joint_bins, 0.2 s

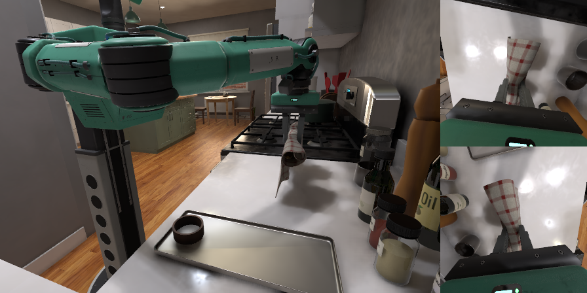R joints 84 17 -81 79 83 -94 -31, 660 -29 158, 0 2 -100, -100 -3 0, 24. L joints 90 23 -90 83 89 -90 -28, 654 79 157, 0 1 -100, 100 3 0, 24. Torso joints 725. Base. Camera 704 -613 320, -38 87 -30, 92 39 -4

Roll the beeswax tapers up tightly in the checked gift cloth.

128 128 128 128 128 128 128 44 128 128 128 128 128 128 128 42 128 128 128 128
